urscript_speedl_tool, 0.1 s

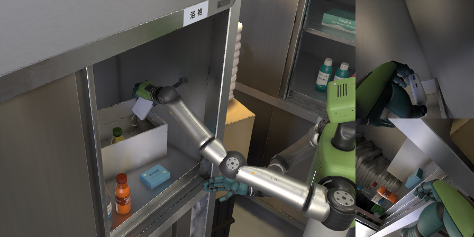R 177 1086 1057, -80 3 -60, -60 0 80, 77, tips 15 1 124, 21 93 125, 4 93 125, -13 93 122, -28 95 107. L -92 844 1341, -11 85 52, 70 44 -56, 62, tips 15 -10 124, 20 -86 125, 4 -87 126, -13 -79 121, -28 -82 109. Camera 2151, 2 58 82, 100 -3 0

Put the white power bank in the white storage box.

speedl(in_tool([0.000, 0.000, 0.000, 0.00, 0.00, 0.00]), a=5) # right
rq_move(50) # right
set_thumb([0.000, 0.000, 0.000]) # right
set_index([0.000, 0.000, 0.000]) # right
set_middle([0.000, 0.000, 0.000]) # right
set_ring([0.000, 0.000, 0.000]) # right
set_little([0.000, 0.000, 0.000]) # right
speedl(in_tool([-0.039, 0.073, 0.151, -0.25, -0.23, 0.46]), a=5) # left
rq_move(129) # left
set_thumb([0.000, 0.000, 0.000]) # left
set_index([0.000, 0.000, 0.000]) # left
set_middle([0.000, 0.000, 0.000]) # left
set_ring([0.000, 0.000, 0.000]) # left
set_little([0.000, 0.000, 0.000]) # left
